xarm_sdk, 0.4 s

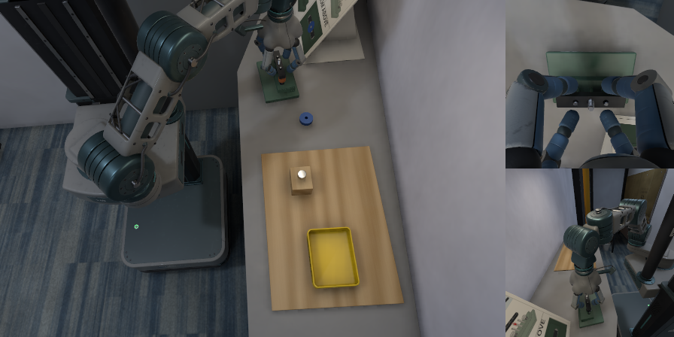R -162 484 84, 0 0 -100, -78 62 0, 49, tips 0 -34 157, 34 0 157, 0 34 157, -35 0 157. Base. Camera 484 412 810, -41 -3 -91, 6 100 -6
arm.set_servo_cartesian([-161.9, 484.5, 83.7, -180.0, 0.2, -128.4])
arm.set_gripper_position(261)
arm.move_thumb(0.0, -34.2, 156.9)
arm.move_index(34.3, 0.0, 157.3)
arm.move_middle(0.0, 34.1, 157.5)
arm.move_ring(-34.7, 0.0, 157.3)
base.move(0.0, 0.0, 0.0)

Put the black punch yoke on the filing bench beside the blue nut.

arm.set_servo_cartesian([-161.1, 484.3, 83.8, -180.0, 0.2, -128.4])
arm.set_gripper_position(211)
arm.move_thumb(0.0, -30.2, 156.9)
arm.move_index(29.3, 0.0, 157.3)
arm.move_middle(0.0, 29.1, 157.5)
arm.move_ring(-29.7, 0.0, 157.3)
base.move(-0.1, 0.0, 0.0)
